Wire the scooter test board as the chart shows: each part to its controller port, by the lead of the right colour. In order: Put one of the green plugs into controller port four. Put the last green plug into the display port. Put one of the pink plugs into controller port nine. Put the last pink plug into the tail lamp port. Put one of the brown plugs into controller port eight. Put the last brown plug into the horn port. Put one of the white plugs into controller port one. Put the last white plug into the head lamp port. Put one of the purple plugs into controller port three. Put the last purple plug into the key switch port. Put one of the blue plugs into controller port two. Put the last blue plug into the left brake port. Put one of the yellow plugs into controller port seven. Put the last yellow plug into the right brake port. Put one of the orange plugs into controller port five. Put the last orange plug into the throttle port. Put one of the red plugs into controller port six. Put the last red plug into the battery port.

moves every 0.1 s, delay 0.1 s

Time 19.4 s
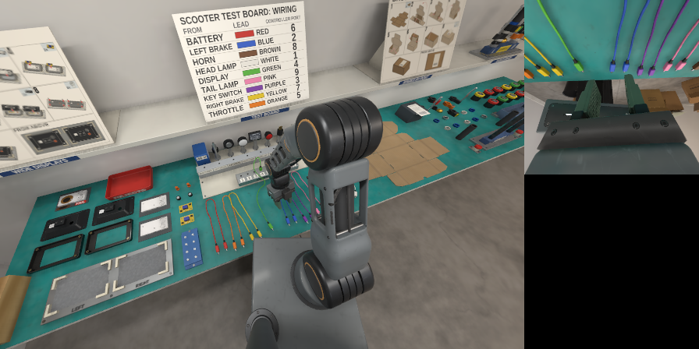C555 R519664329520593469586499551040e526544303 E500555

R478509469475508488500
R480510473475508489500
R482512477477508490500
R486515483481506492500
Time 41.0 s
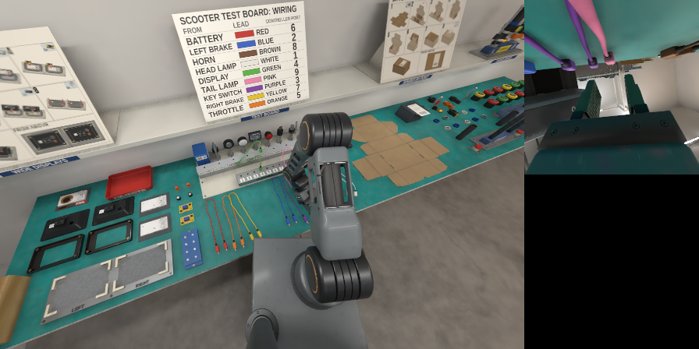C555 R558676329553558437576500564040e535568330 E500555

R499516506
R500516502
R500513500
R500509500
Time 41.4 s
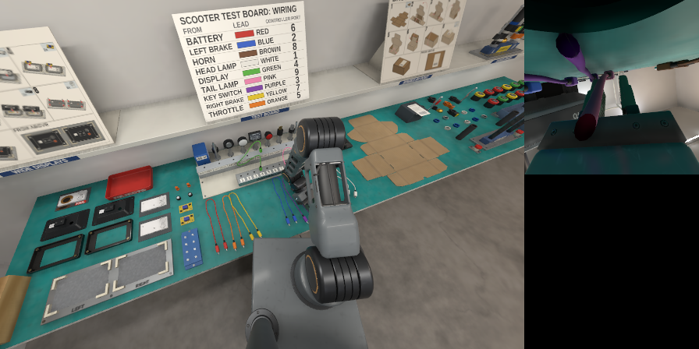C555 R558682331554557438576500565025e534573333 E500555

R500506500
R501504499500499500475
hold
R501504499501500500500
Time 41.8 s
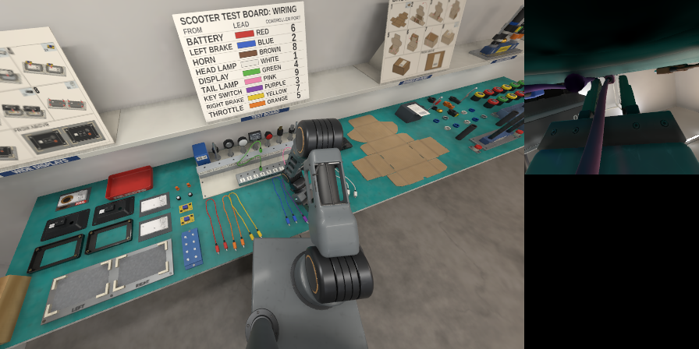C555 R558683331554557438576500566025e534575334 E500555

hold
hold
hold
hold
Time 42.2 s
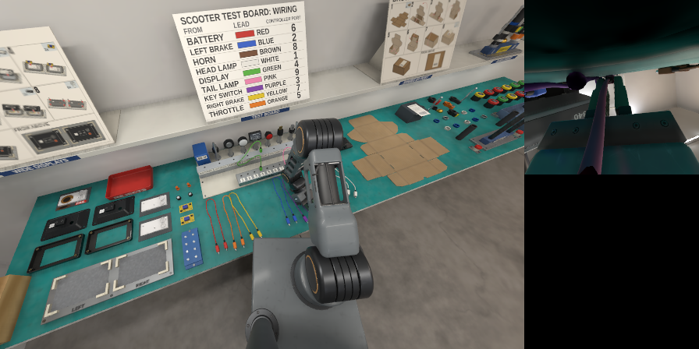C555 R558683331553557437576501565012e534575334 E500555

hold
R503499500
R503493501
R501479504504500502500
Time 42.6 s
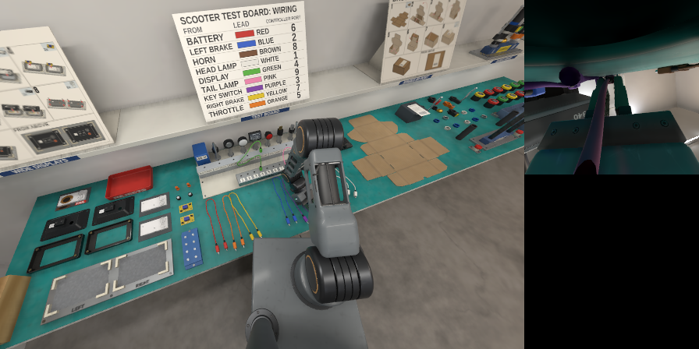C555 R558682331553557438576500565012e534575333 E500555

R497466509507500506500
R493454516511500510500
R490448521515501513500
R487443526518502516500
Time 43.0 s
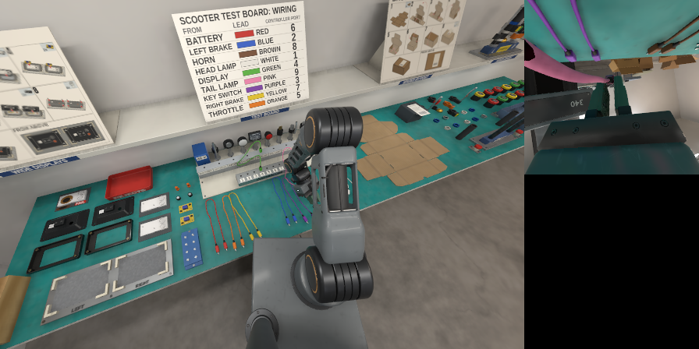C555 R556667336547570446576500565012e535561324 E500555

R486441528520502518500
R483439531521502518500
R481440532522503518500
R477442534521504517500
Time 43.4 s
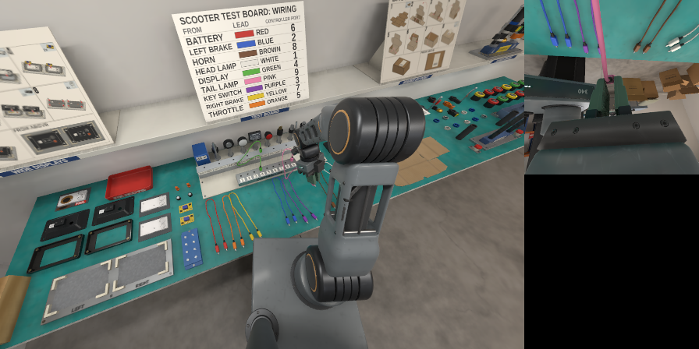C555 R549643348526592469578500563012e538542303 E500555

R474446537522504517500
R470458540522503517500
R468473543522503517500
R469496548522504516500
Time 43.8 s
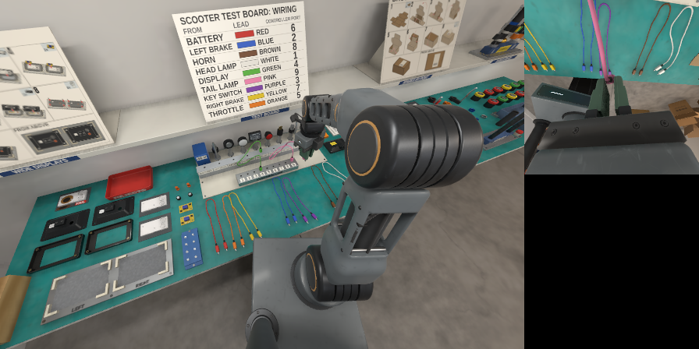C555 R538622364501600499581499559012e539536288 E500555

R470516552522505516500
R473533553520505514500
R476542553519506513500
R479546552517506511500
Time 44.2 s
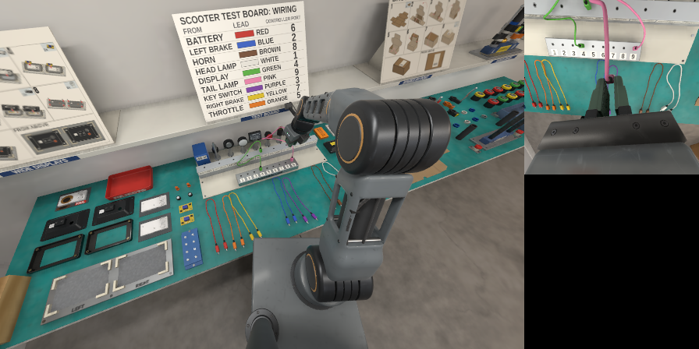C555 R527629385482594529585500553012e539539295 E500555

R482547551515505509500
R484546546512504506500
R486546541509503504500
R488542532
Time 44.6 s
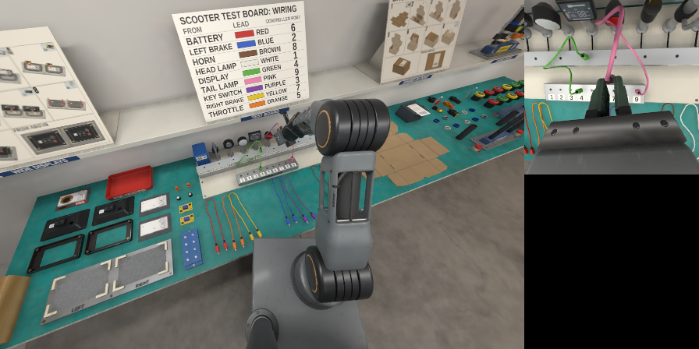C555 R519647405474584548588500547012e537550314 E500555

R491537523502501501500
R494527513501500501500
R497519506
R499510503
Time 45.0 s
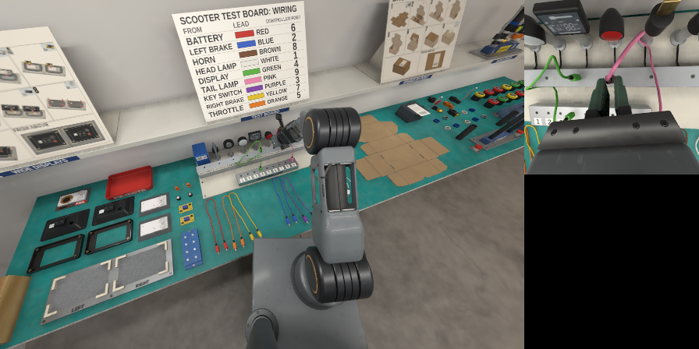C555 R516660414473582551589500546012e535562325 E500555

hold
hold
hold
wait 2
R500505499
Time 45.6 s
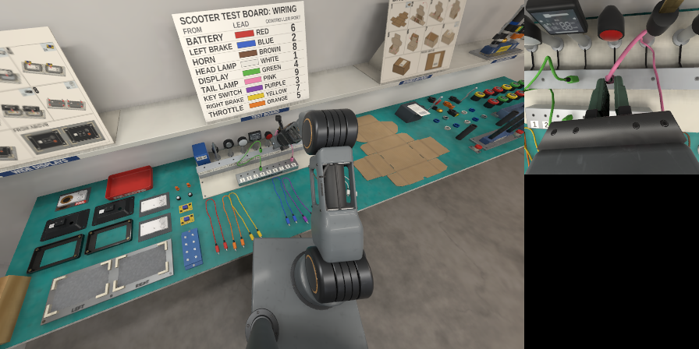C555 R516662414473582550589500547012e535564327 E500555

R500509498
R500511499501500499500
R500510499
R500511500500500500500
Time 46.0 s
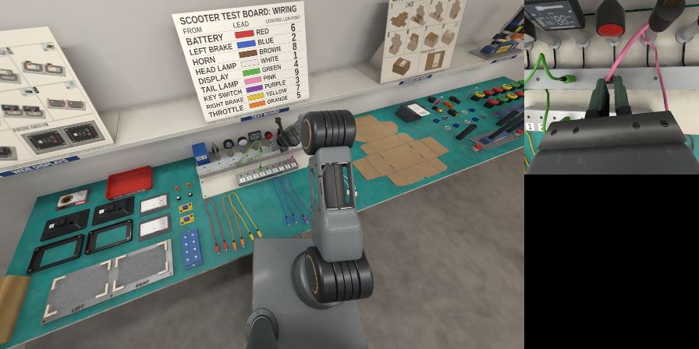C555 R516665414474582551589499546012e534565328 E500555

R500512500
R500515500
R500517500
R500516500
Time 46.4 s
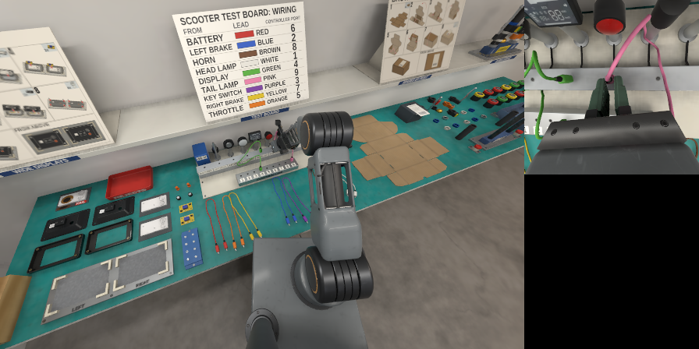C555 R516668414473581552589500546012e534567329 E500555

R500511499
R500506499
R500501499
R499499499
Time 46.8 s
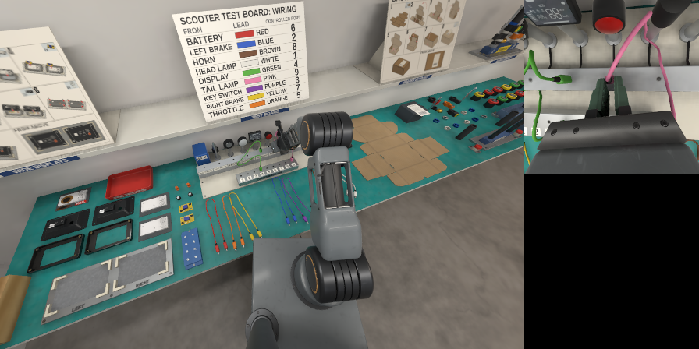C555 R516668414473581552589500546012e535567329 E500555

hold
hold
R500499499500500500510
hold
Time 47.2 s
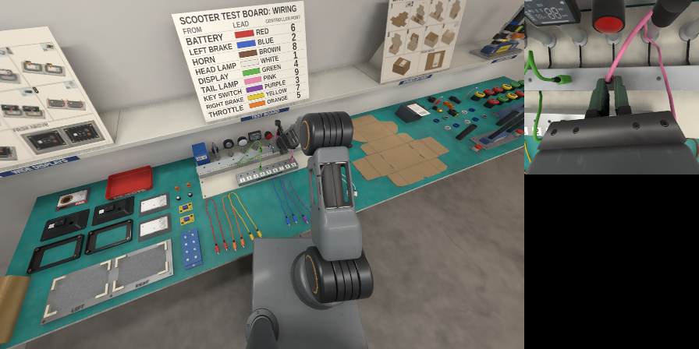C555 R516668414474582551589499546012e534567329 E500555

hold
hold
hold
R500500500
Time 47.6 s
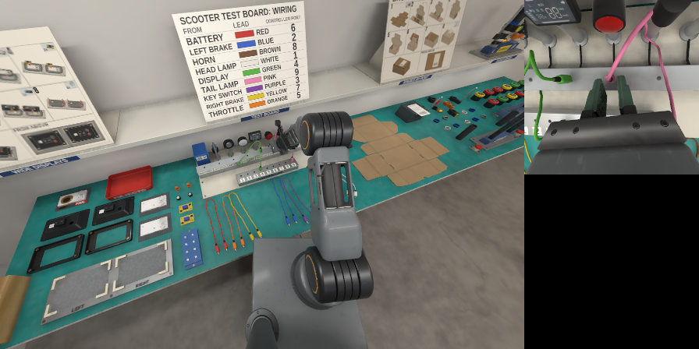C555 R516668414474582551589499546022e534567329 E500555

R500500500
R501497499499500500500
R502493496498500499503
R504486493497500499500
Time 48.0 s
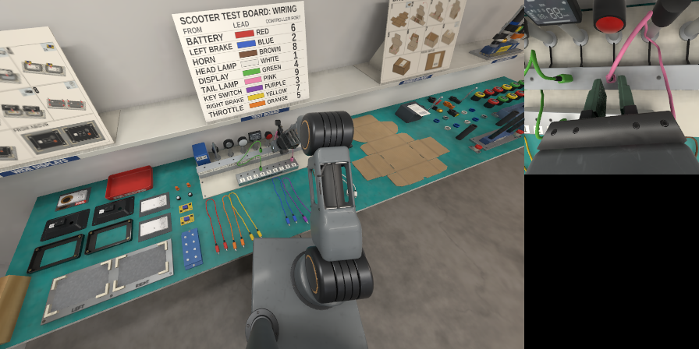C555 R516667413474582550589500546025e534567329 E500555

R506480489495500498500
R513475482492501496500
R521474475488502493515
R530476466483502491500
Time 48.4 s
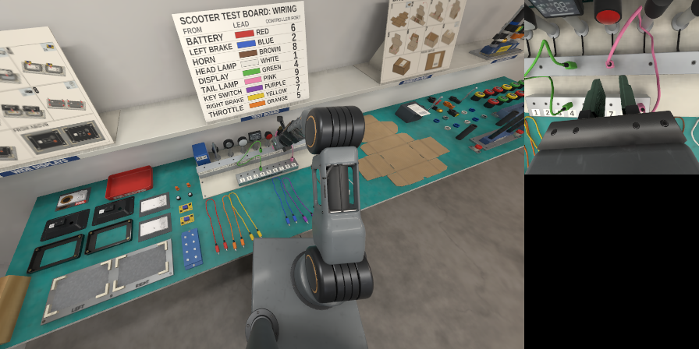C555 R520659407478588543589500546029e535560324 E500555

R537480460479503489500
R542488455476503488500
R544497452475503488500
R545506450474503488500
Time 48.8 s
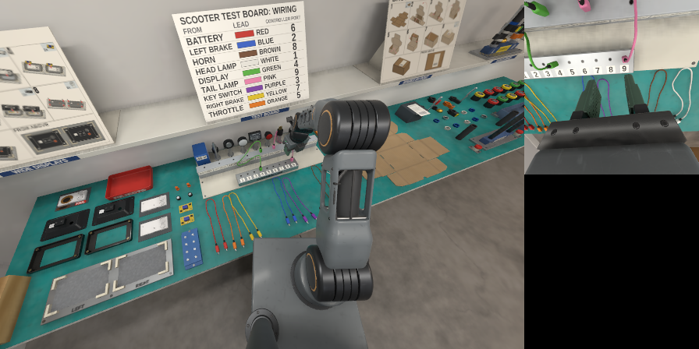C555 R535652390493599516590500543040e539552316 E500555

R546511449474503488500
R546514449474503488500
R545514449474503489500
R545514449474503489500
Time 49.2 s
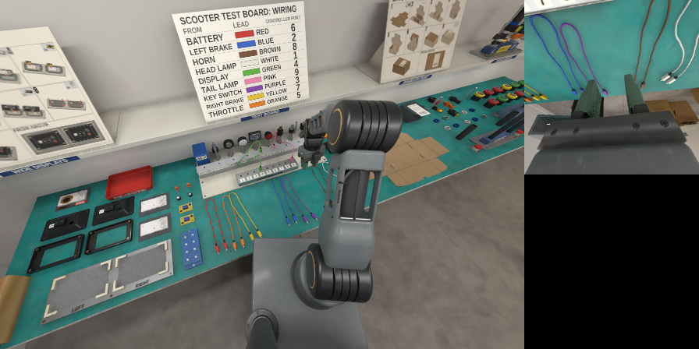C555 R554656370509598480592499539040e543551315 E500555

R544514450474503489500
R540516454474503490500
R535519459476503491500
R528523467478503492500
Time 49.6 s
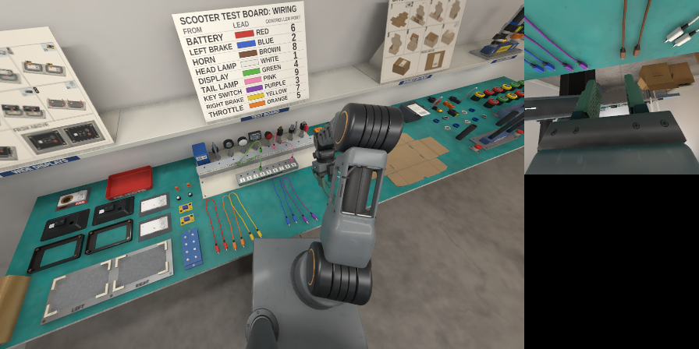C555 R571662350520582447594500535040e550557320 E500555

R522526474480502493500
R515526481483502495500
R511523486487501496500
R507517491491501497500
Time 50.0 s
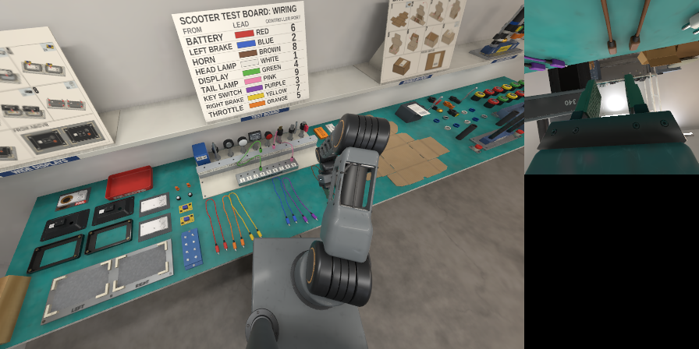C555 R579672340525563427595500532040e555569329 E500555

R504511495494501498500
R502505498
hold
hold
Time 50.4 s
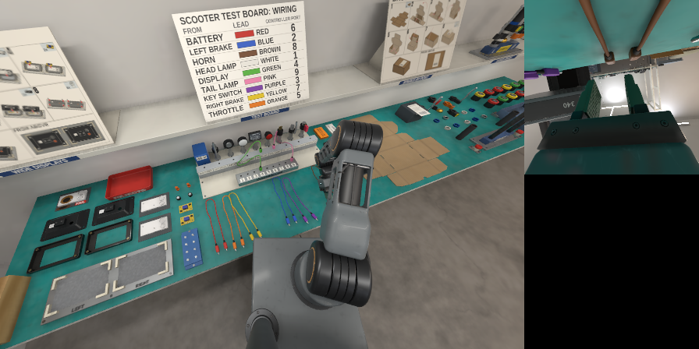C555 R581676338525557422595500531040e557576332 E500555

hold
R500501501500500500485
R501503502500501500500
R501506503
R501510503500501500500
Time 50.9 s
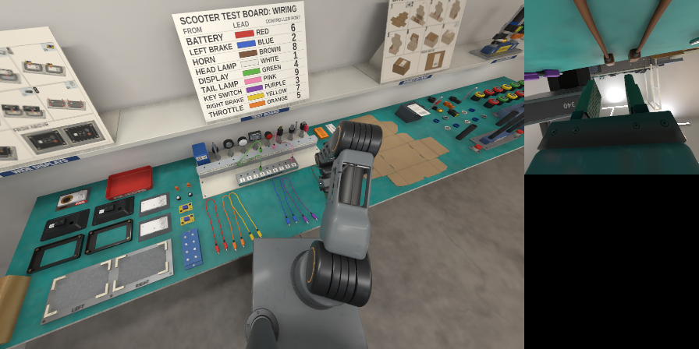C555 R581677339525557422595500530040e557577333 E500555

R501514502
R501515501
R500513500
R500510500
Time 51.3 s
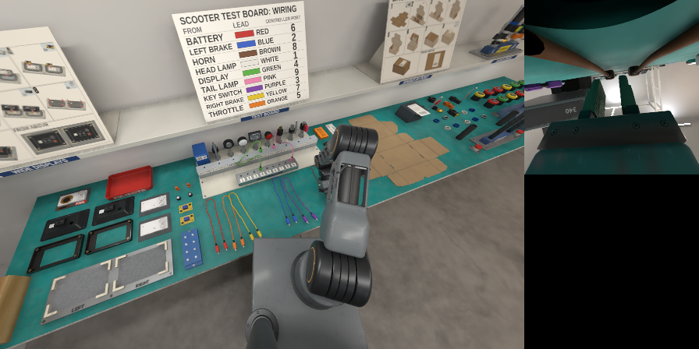C555 R581682339524557422596500530025e558581334 E500555

hold
hold
R500501500501500500475
hold
hold
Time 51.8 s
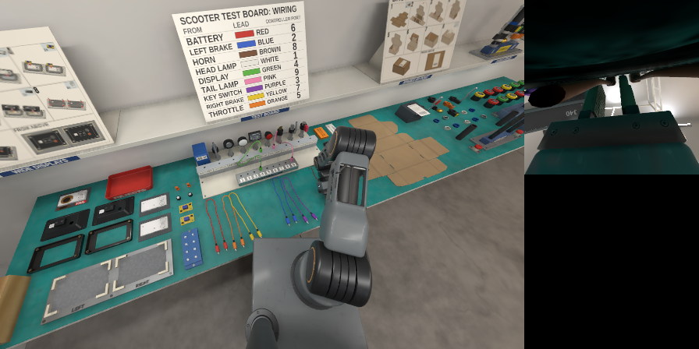C555 R581684339524557422595500530025e558583335 E500555

hold
hold
hold
hold
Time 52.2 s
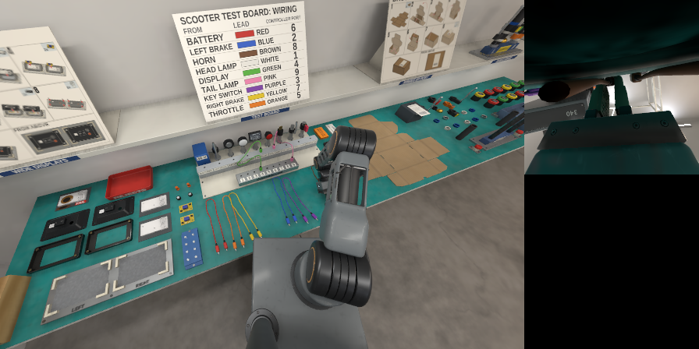C555 R581684339524557422596500530012e558583335 E500555

hold
R501497500
R501491502501500500500
R500481508504500501500
R499474516508500502500
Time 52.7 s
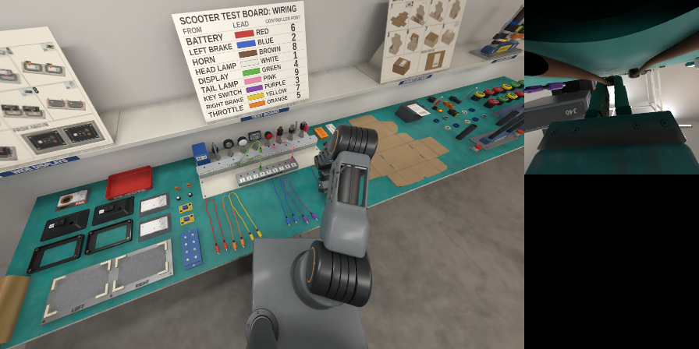C555 R581681340524558423596500530012e558582334 E500555

R498469528514500504500
R497467539519500506500
R498465548523499508500
R499465553525499509500
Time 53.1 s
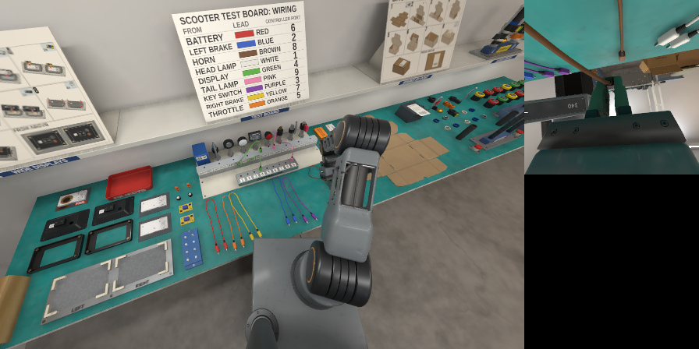C555 R581668353520576438595499530012e556570329 E500555

R501465556526499509500
R502467557526499508500
R503470560527498509500
R502476559527498509500
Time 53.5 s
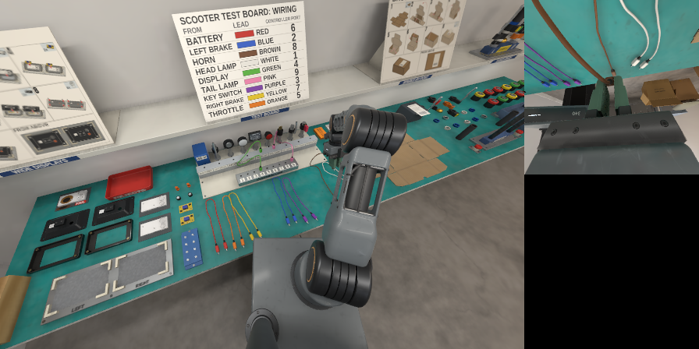C555 R581654376510595470595500531012e556562323 E500555

R496484551526498509500
R488493538526497510500
R478501517526497510500
R470506498526497510500
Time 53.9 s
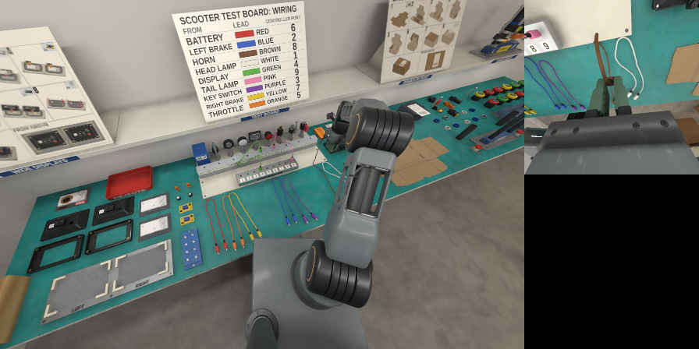C555 R578648395497600507594500535012e557560321 E500555

R460510485523497509500
R453513481520496509500
R450516483516496507500
R451517488512496506500
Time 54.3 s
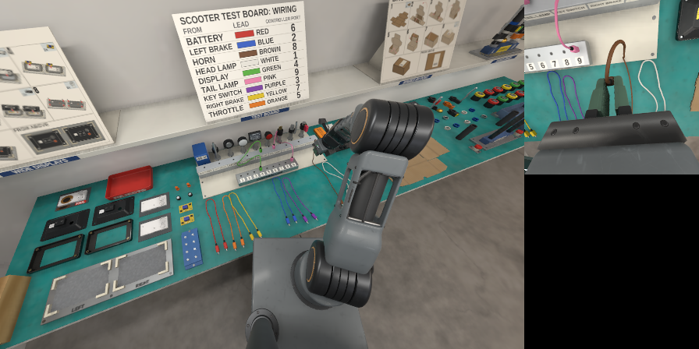C555 R561652390485591537592500539012e553550312 E500555

R452517493509496505500
R454517497508496504500
R458518501507496503500
R463519506505497503500
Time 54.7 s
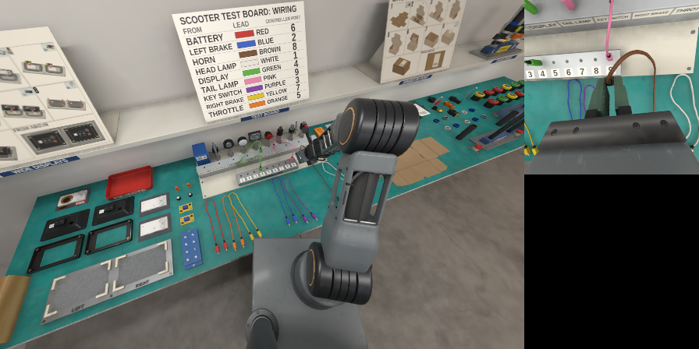C555 R542659388477585548590499544012e547549313 E500555

R472520512503498502500
R481519515502498501500
R489515513501499501500
R495510509501500501500
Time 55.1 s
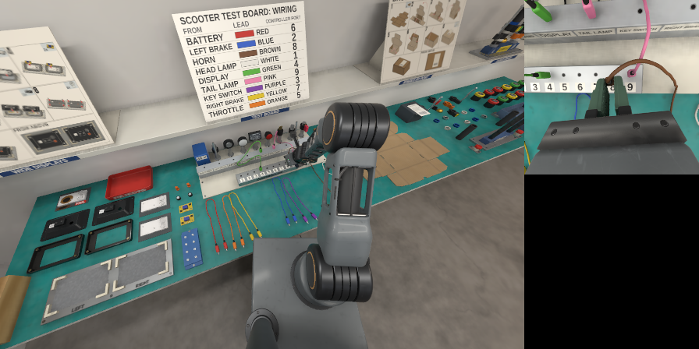C555 R532668393474582550588499547012e543555319 E500555

R498505505
hold
hold
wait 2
R501504500
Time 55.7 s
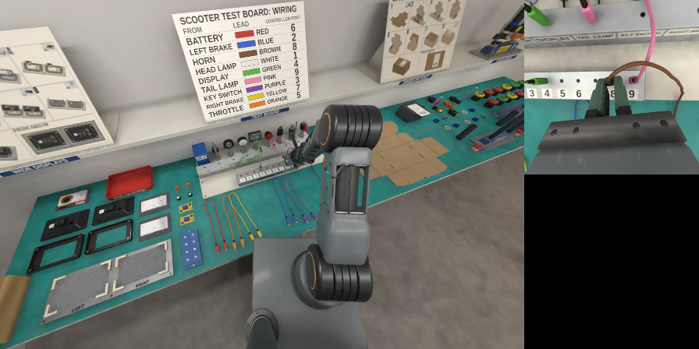C555 R531669395474582551589500546012e542558322 E500555

R502507500
R501509500
R500510500
R500511500
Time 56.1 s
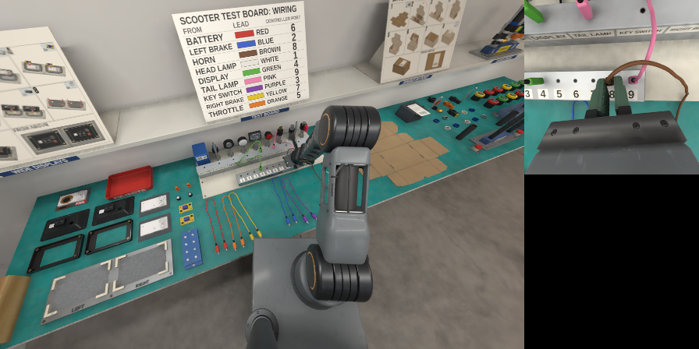C555 R531672395474582551589500546012e542560323 E500555

R500512500
R501515500
R500516501
R500513501
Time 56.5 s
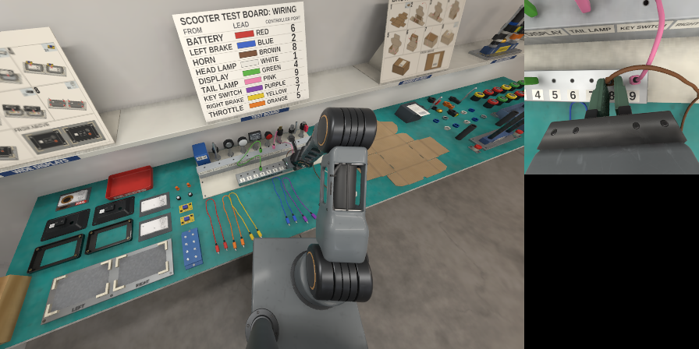C555 R531675395473581552588500547012e543562326 E500555

hold
R500505500
R500500500
R500499500498500499500
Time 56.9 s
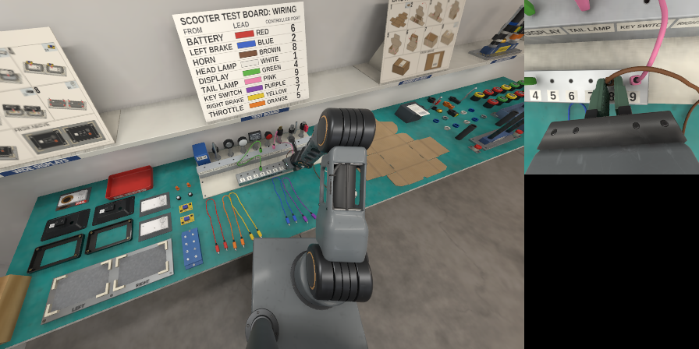C555 R531676395473581552588500547012e543562326 E500555

hold
hold
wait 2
R501499500500500500510
hold
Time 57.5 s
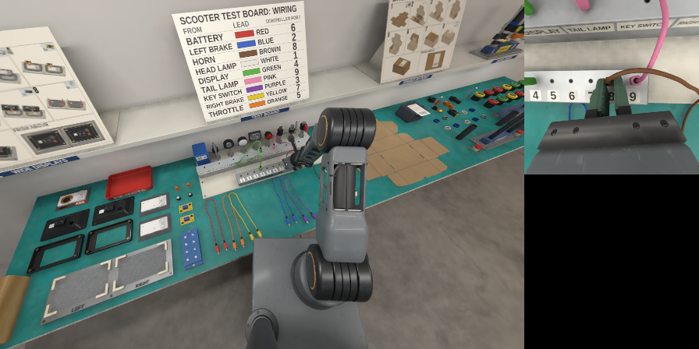C555 R531675395474582551588500547012e542562325 E500555

hold
hold
hold
hold
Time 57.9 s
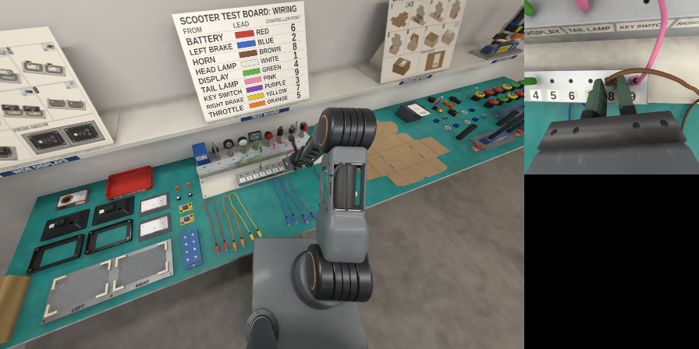C555 R531675395473582551588500547022e543562325 E500555

R500499499499500500500
R501496498498500499500
R502490495497499498503
R504484492495498497500
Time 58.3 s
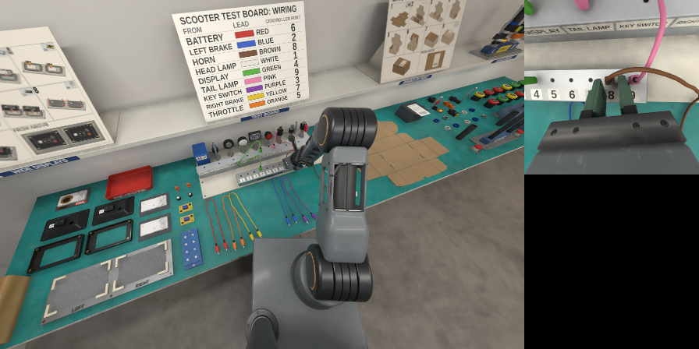C555 R532674394474583550588500547022e543561325 E500555

R506481489493498497500
R508481488492498496500
R509482488491498495500
R512483487489498494535
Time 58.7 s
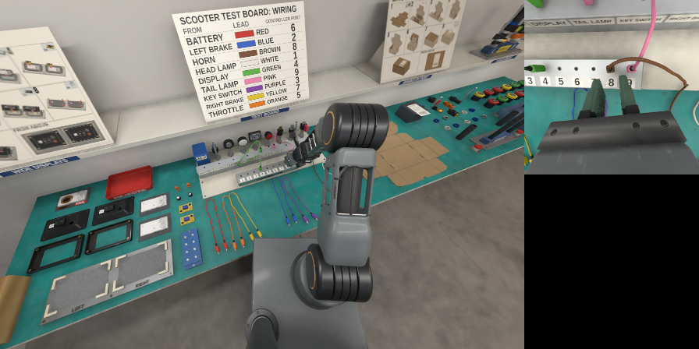C555 R534667390476588542587500549025e543555319 E500555

R516483485487497492500
R519483483485496490500
R523485479482496488500
R528488475479496486500
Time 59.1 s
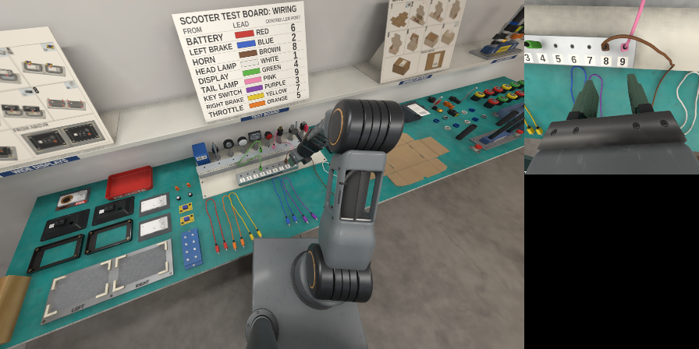C555 R539660384484595525585500553052e543550314 E500555

R533494472478495485500
R535499471478494484500
R536502471478494483500
R536503471478495483500
